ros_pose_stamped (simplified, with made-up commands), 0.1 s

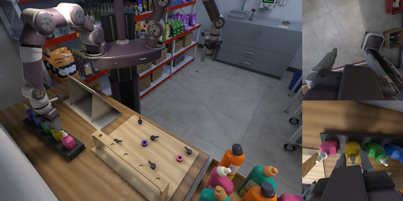R 347 -473 132, -1 0 -100, -63 -77 0, 45. L 239 499 295, 0 0 -100, 0 -100 0, 94. Base. Camera 1036 -225 762, -72 29 -64, 36 93 1
right_pose: {position: {x: 0.3467, y: -0.4732, z: 0.1315}, orientation: {x: 0.941, y: -0.337, z: -0.004, w: 0.001}}
right_gripper: {position: 0.0445}
left_pose: {position: {x: 0.2389, y: 0.4986, z: 0.2953}, orientation: {x: 1.000, y: 0.000, z: -0.001, w: 0.001}}
left_gripper: {position: 0.0940}
base: {forward: 0.0000, left: 0.0000, turn_left: 0.000}

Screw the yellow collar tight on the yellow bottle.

right_pose: {position: {x: 0.3473, y: -0.4738, z: 0.1318}, orientation: {x: 0.834, y: -0.552, z: -0.003, w: -0.002}}
right_gripper: {position: 0.0264}
left_pose: {position: {x: 0.2390, y: 0.4988, z: 0.2952}, orientation: {x: 1.000, y: 0.000, z: -0.001, w: 0.001}}
